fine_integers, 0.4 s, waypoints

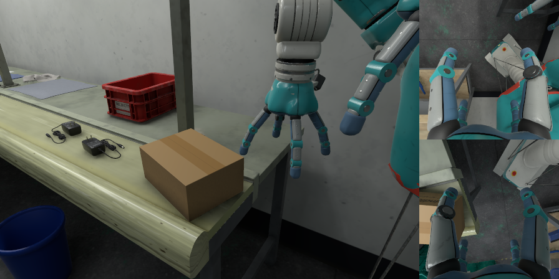R 364 -188 154, 0 -1 -100, 23 97 -1, 126, tips 0 -73 123, 72 0 123, 0 72 123, -72 0 123. L 353 24 293, 0 0 -100, 0 -100 0, 126, tips 0 73 123, 73 0 123, 0 -73 123, -73 0 123. Camera 580 196 373, -18 -89 -43, -98 21 -1
36408,-18783,15352,-3619,-31202,147,12610,0,-7259,12320,7239,0,12327,0,7240,12327,-7238,0,12328,35253,2390,29265,31406,11,-10,12610,0,7273,12311,7278,0,12309,0,-7278,12309,-7280,0,12308

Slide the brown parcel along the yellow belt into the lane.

40128,-15002,8148,-5024,-31156,82,12610,0,-7254,12322,7235,0,12329,0,7235,12329,-7235,0,12329,35251,3589,29192,31415,11,-19,12610,0,7273,12311,7278,0,12309,0,-7278,12309,-7280,0,12308
